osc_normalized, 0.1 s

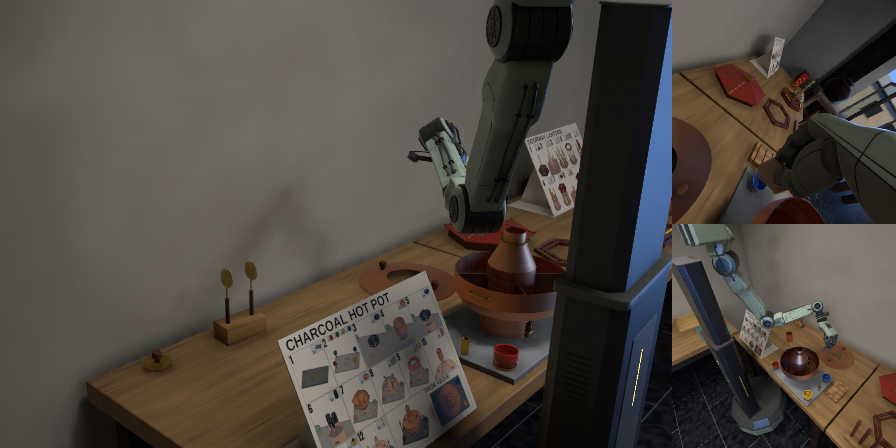R 394 -487 254, -20 -5 -98, -16 -98 9, 0, tips 20 49 148, 30 65 150, 9 65 149, -13 51 67. Base. Camera -448 1199 872, 57 -75 -34, -79 -61 2

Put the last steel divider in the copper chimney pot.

[-0.105, 0.029, -0.002, 0.002, -0.001, -0.166, 0.99, 0.000, 0.000, 0.000, 0.000, 0.000, 0.000, 0.000, 0.000, 0.000, 0.000, 0.000, 0.000, 0.000, 0.000, 0.000]
